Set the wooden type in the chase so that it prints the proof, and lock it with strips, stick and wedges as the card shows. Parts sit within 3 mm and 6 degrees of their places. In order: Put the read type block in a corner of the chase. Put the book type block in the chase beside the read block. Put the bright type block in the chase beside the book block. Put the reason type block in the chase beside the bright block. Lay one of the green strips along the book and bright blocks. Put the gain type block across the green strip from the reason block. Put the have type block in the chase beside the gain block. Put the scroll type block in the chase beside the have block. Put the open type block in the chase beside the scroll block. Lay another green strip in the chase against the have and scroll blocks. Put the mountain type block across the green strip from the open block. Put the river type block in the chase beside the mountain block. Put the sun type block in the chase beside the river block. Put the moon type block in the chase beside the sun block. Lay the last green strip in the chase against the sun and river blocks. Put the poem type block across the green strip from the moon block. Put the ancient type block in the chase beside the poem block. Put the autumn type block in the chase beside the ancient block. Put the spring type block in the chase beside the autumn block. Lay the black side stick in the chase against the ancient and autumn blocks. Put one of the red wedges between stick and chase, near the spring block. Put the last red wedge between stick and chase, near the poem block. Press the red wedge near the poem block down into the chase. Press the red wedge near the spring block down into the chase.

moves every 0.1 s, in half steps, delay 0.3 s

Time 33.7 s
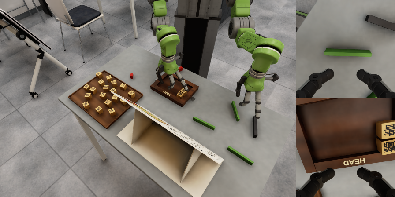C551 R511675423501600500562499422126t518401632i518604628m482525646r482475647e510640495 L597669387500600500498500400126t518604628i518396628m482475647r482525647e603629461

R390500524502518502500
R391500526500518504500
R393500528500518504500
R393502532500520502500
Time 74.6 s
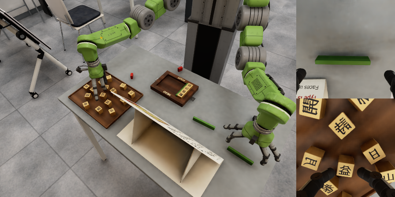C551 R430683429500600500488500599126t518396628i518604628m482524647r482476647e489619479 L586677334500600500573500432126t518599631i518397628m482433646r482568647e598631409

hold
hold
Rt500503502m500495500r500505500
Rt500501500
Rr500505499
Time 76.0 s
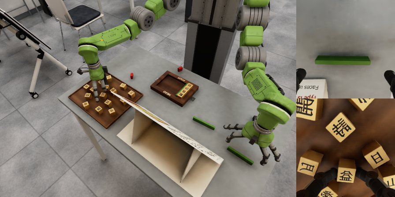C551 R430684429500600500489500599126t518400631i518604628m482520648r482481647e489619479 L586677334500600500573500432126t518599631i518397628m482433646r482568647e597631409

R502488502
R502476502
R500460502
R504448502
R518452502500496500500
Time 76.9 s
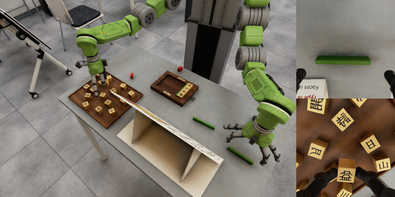C551 R434673429500600500486500599126t518400631i518604628m482519648r482481648e492616481 L586677334500600500573500432126t518599631i518397628m482433646r482568647e597631409

R626500499500468498500
R630502501500466498500e563522541 Le500498498
R632502501502466498500e555526539
R632502501502466498500e547518539
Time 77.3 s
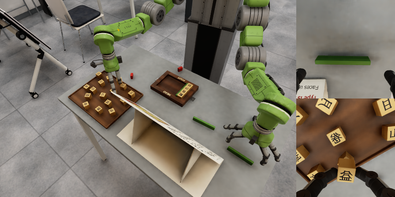C551 R457672428499600500466500594126t518400631i518604628m482519648r482481648e506618488 L586677334500600500573500432126t518599631i518397628m482433646r482568647e597631409

R632502501500466498500e539520537 Le500498498
R632500501500466498500e531518533 Le500494498
R634502501502466498500
R634504501502466496500
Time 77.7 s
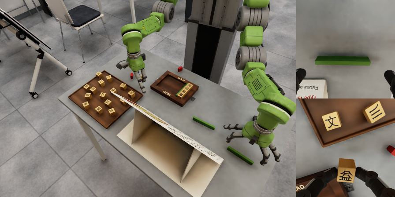C551 R485672428498600500443499582126t518400631i518604628m482519648r482481648e517623498 L586677334500600500573500432126t518599631i518397628m482433646r482568647e597631409

R632506501500468496500
R618508502500470498500
R604510504500474498500
R574508503500482496500e504498498
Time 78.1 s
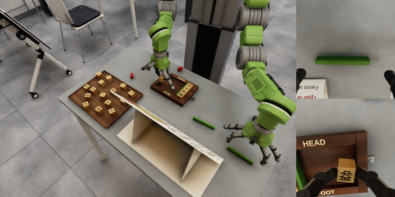C551 R510672428499600500427499568126t518400631i518604628m482519648r482481648e520624503 L586677334500600500573500432126t518599631i518397628m482433646r482568647e597631409

R546506503500488496500
R522502502
hold
R500500502
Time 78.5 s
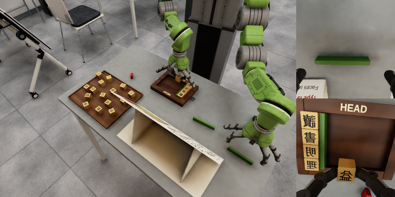C551 R530674428499600500416499554126t518400631i518604628m482519648r482481648e521624503 L586677334500600500573500432126t518599631i518397628m482433646r482568647e597630409

hold
hold
R498500504
R496506506498498502500
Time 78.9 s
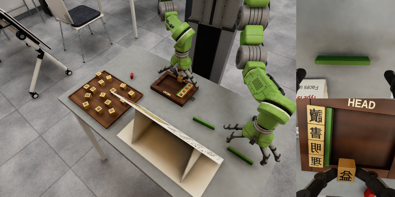C551 R531674428500600500416500554126t518400631i518604628m482519648r482481648e521624503 L586678334500600500573500432126t518599631i518397628m482433646r482568647e597630409

R498522506
R500536504
R500534502
R498524502
R498516502
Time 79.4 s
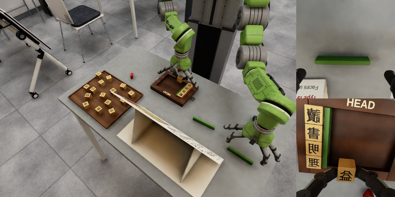C551 R531678428499600500415499553126t518400631i518604628m482519648r482481648e521626504 L586677334500600500573500432126t518599631i518397628m482433646r482568647e597630409

R500508502
hold
hold
Rt500506505m500504500r500495500
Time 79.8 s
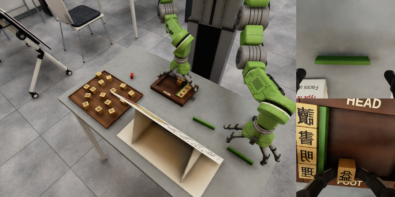C551 R530683428499600500415499553126t518400631i518604628m482519648r482481648e521628505 L586678334500600500573500432126t518599631i518397628m482433646r482568647e597630409

Rt500504504m500505500r500496500
Rt500499499r500497499
Rt500495495r500496499
Rt500493494m500501500r500497500
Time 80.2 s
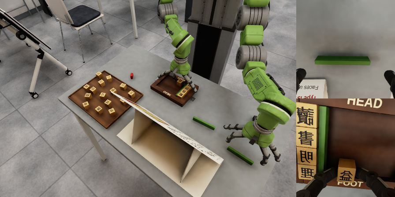C551 R531683428499600500415499553126t518403633i518604628m482521648r482480648e521628505 L586678334500600500573500432126t518599631i518397628m482433646r482568647e597630409

Rt500498498r500498500
R500500502m500499499r500497501
Rt500499500m500499500
Rt500500501
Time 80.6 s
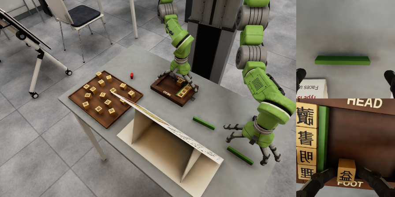C551 R531683428499600500415499553126t518399630i518604628m482524648r482477647e521628505 L586677334500600500573500432126t518599631i518397628m482433646r482568647e597630409

Rt500499499r500497501
Rt500498498
hold
R500498502t500499499r500496501
R500492502
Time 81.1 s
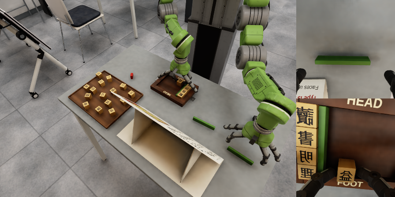C551 R530683428499600499415500553126t518398630i518604628m482523648r482477647e521628505 L586677334500600500573500432126t518599631i518397628m482433646r482568647e597630409

R500484502r500496501
R496470502500502500500
R486460502500504500500m500501499r500501499
R464466499500508500500r500502499
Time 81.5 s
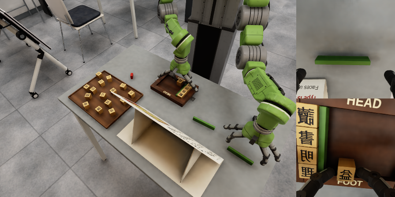C551 R531681428499600499415500553126t518397628i518604628m482523648r482474648e521628505 L586678334500600500573500432126t518599631i518397628m482433646r482568647e597630409

R438476495500514500500
R408488494500520500500
R386496492500524500500
R376500492500526500500
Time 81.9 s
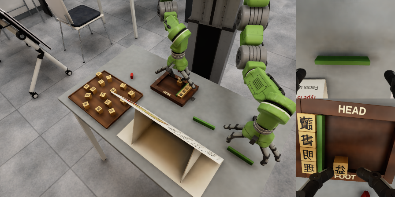C551 R523675427499600499419500558126t518397628i518604628m482524647r482475647e521625504 L586677334500600500573500432126t518599631i518397628m482433646r482568647e597630409

R370500493500526502500
R370498489500526502500
R372498485500524502500
R373498475500522502500
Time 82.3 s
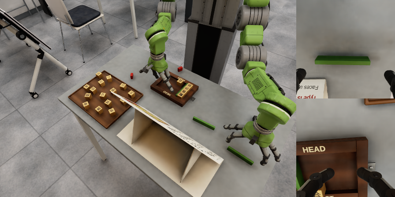C551 R497674425500600500431501572126t518397628i518604628m482524647r482475647e518624499 L586678334500600500573500432126t518599631i518397628m482433646r482568647e597630409

R377498462500520502500
R387498444500518502500
R397498428500518504500
R410498414498516504500
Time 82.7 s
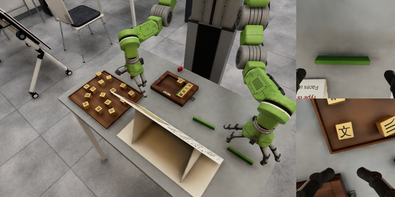C551 R470674420501600500444500583126t518397628i518604628m482524647r482475647e508622486 L586677334500600500573500432126t518599631i518397628m482433646r482568647e598630409

R424500405496514502500
R440504405496512502500
R454506415498510504500
R473504439496508504500
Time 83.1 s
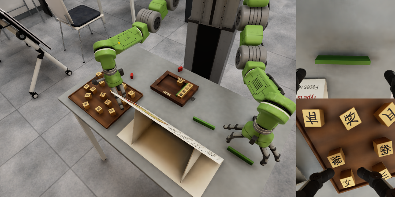C551 R450675402501600501455499589126t518397628i518604628m482524647r482475647e493616466 L586677334500600500573500432126t518599631i518397628m482433646r482568647e597630409

R487500462496504502500
R496500482
hold
hold
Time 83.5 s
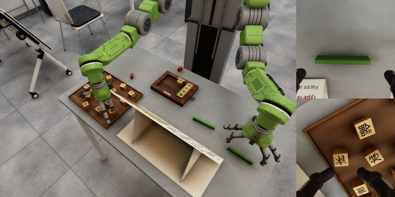C551 R443676389501600501460499592126t518397628i518604628m482524647r482475647e486610454 L586678334500600500573500432126t518599631i518397628m482433646r482568647e598630409

hold
R502510502
R502520502
R502528502
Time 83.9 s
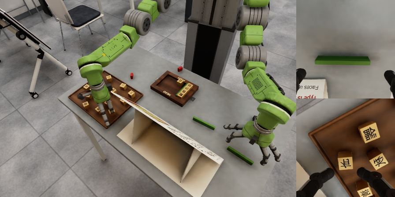C551 R443676388500600500460500592126t518397628i518604628m482524647r482475647e485609452 L586677334500600500573500432126t518599631i518397628m482433646r482568647e598630409

R502528504
R504524504
R504516504
R502508504
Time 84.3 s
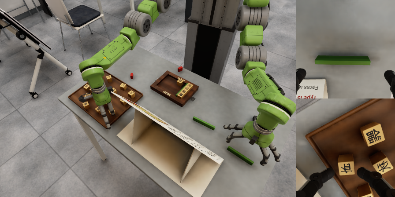C551 R443681387500600500460500592126t518397628i518604628m482524647r482475647e485610452 L586678334500600500573500432126t518599631i518397628m482433646r482568647e598630409

L500498502
hold
hold
Rt500503502m500495500r500505500
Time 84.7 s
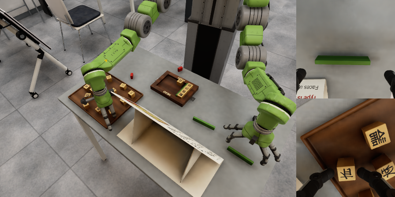C551 R444684388500600500460500592126t518397628i518604628m482524647r482475647e485612452 L586677334500600500573500432126t518599631i518397628m482433646r482568647e598630409

Rt500501500
Rr500505500
Rt500501501m500495500r500505500
Rt500502502r500505500
Rm500495500r500506500
Rt500501501m500494499r500507499
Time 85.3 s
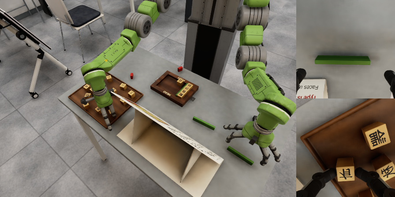C551 R444684388500600500460500592126t518398629i518604628m482520647r482479647e485612452 L586678334500600500573500432126t518599631i518397628m482433646r482568647e598630409

Rm500493498r500508497
Rm500492497r500508497
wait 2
R500488502
R500476502
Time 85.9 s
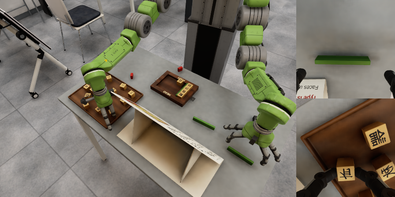C551 R444684388500600500460500592126t518400631i518604628m482519648r482481647e485612452 L586678334500600500573500432126t518599631i518397628m482433646r482568647e598630409

R500458504
R504448506498502500500
R510450508500510500500
R520464516500520500500
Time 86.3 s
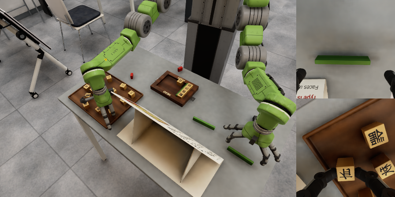C551 R443681388500600500460500591126t518400631i518604628m482519647r482481647e485611453 L586678334500600500573500432126t518599631i518397628m482433646r482568647e598630409

R537480525500536500500
R553494535502552498500
R565500543502562498500
R571500547500570498500
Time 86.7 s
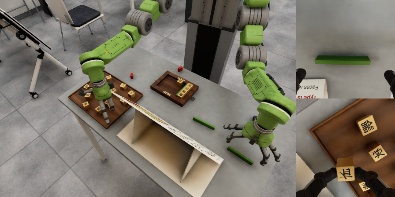C551 R446673389499600499467501594126t518400631i518604628m482519647r482481647e487610455 L586677334500600500573500432126t518599631i518397628m482433646r482568647e598630409

R575500549500572498500
R577502548502572498500
R579502546502574498500
R581502544502574498500
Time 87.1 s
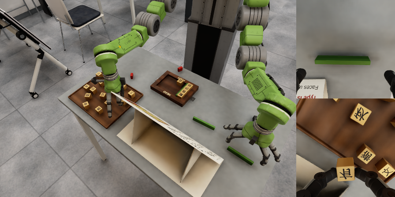C551 R460672398499600498517502599126t518400631i518604628m482519647r482481647e499621468 L586678334500600500573500432126t518599631i518397628m482433646r482568647e598630409

R583502544502572498500
R583502544502572498500
R583500544502574498500
R585500542502574496500
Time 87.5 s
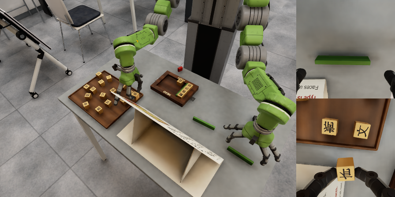C551 R475672407499600498560502580126t518400631i518604628m482519647r482481647e507626476 L586678334500600500573500432126t518599631i518397628m482433646r482568647e598630409

R585502540500572496500
R585502538502572498500e525512542
R585502536502572498500e521498542 Le500506496
R587502536502574498500e517494540
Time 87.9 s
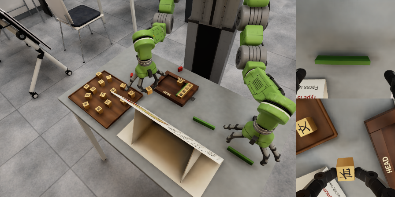C551 R493672416499600499593501537126t518400631i518604628m482519647r482481647e515632487 L586678334500600500573500432126t518599631i518397628m482433646r482568647e597630409

R585504534500574498500e513500536
R583504532500572498500e509502530
R577508530500564498500e506504524
R565510525500556498500e502504518
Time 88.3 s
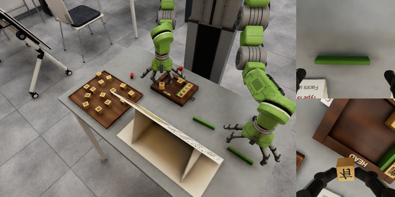C551 R511672423499600499599501484126t518400631i518604628m482519647r482481647e520633497 L586678334500600500573500432126t518599631i518397628m482433646r482568647e597631409

R544510517500540498500
R528506511500524498500
hold
R504500504500502498500
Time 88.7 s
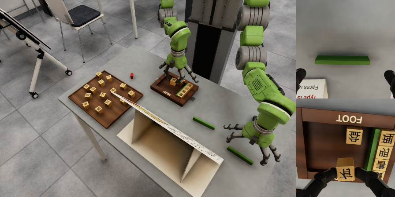C551 R529674429498600499577501437126t518400631i518604628m482519647r482481647e521634503 L586677334500600500573500432126t518599631i518397628m482433646r482568647e597631409

hold
hold
R500508502500500498500
R500516500
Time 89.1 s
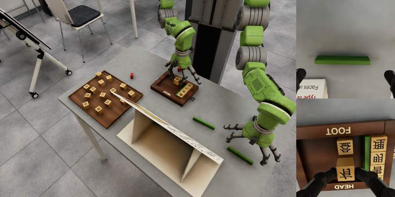C551 R531674430499600499572500431126t518400631i518604628m482519647r482481647e521635504 L586678334500600500573500432126t518599631i518397628m482433646r482568647e597631409

R498524500
R500528502502500498500
R500526502
R500522502
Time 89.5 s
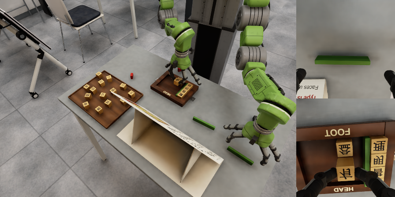C551 R531677430500600499572500431126t518400631i518604628m482519647r482481647e521636504 L586677334500600500573500432126t518599631i518397628m482433646r482568647e597631409

R500514502500500500500
R500508502
hold
hold
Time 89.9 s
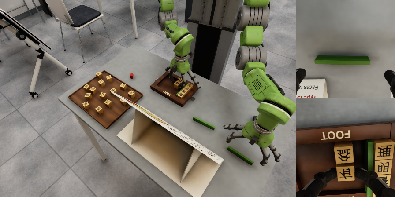C551 R531682430501600501572500431126t518400631i518604628m482519647r482481647e521638504 L586678334500600500573500432126t518599631i518397628m482433646r482568647e597631409

Rt500507505m500505500r500495500
Rt500504503m500504499r500496499
Rt500499499
Rt500498499m500504500r500495500
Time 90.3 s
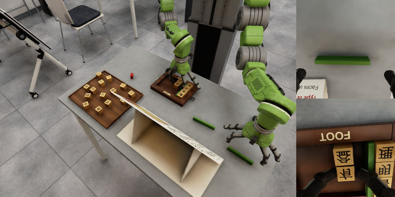C551 R531683430501600501572500431126t518401632i518604628m482519647r482481647e521639504 L586677334500600500573500432126t518599631i518397628m482433646r482568647e597631409

Rt500498499m500505501r500498501
Rt500499500m500506502
Rt500497498
Rt500496497m500506502
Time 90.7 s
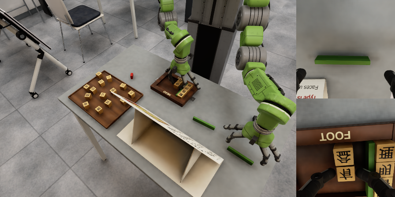C551 R531683430501600501572500431126t518402633i518604628m482523646r482475647e521639504 L586677334500600500573500432126t518599631i518397628m482433646r482568647e597631409

Rt500495496
Rm500506501
Rm500507501
hold
hold
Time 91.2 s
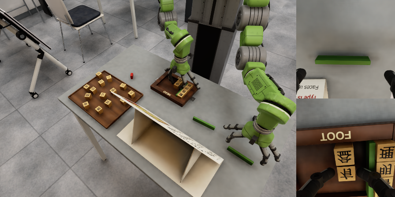C551 R531683430501600501572500431126t518397628i518604628m482523647r482476648e521639504 L586677334500600500573500432126t518599631i518397628m482433646r482568647e597631409

R502492502m500506501
R502482502
R496470502t500501500m500504500
R488462500m500499499
R468466501t500501501m500496499
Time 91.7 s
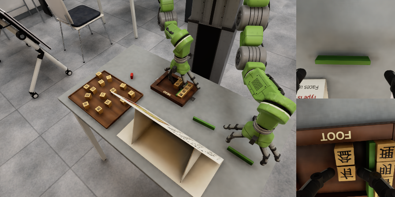C551 R531682430501600501572500431126t518396628i518604628m482527648r482476648e521638504 L586677334500600500573500432126t518599631i518397628m482433646r482568647e597631409

R444476501t500502501r500500499
R416488498500502500500
R396496496t500501500
R386500496500502502500t500501501
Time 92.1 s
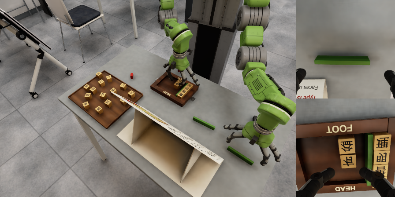C551 R527675430501600501573500431126t518397628i518604628m482527647r482476648e521634503 L586678334500600500573500432126t518599631i518397628m482433646r482568647e597631409

R384500496t500502502e488488480
R384498496e481488474
R382498496498502502500e475488466 Le500498500
R382500496t500501501
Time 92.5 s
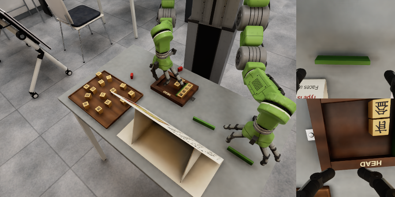C551 R504674429502600501572499430126t518399629i518604628m482525647r482476647e519632500 L586678334500600500573500432126t518599631i518397628m482433646r482568647e597631409

R382500496500502504500t500501501
R382502494500502504500
R384502494
R394504496498502504500
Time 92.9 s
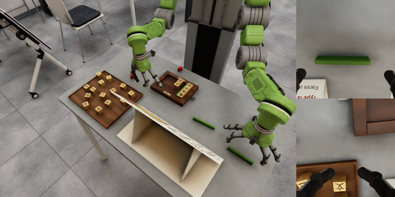C551 R479674427502600500571499429126t518401631i518604628m482525647r482476647e512630492 L586678334500600500573500432126t518599631i518397628m482433646r482568647e597631409

R410508498
R436508499
R460504499
R484500500
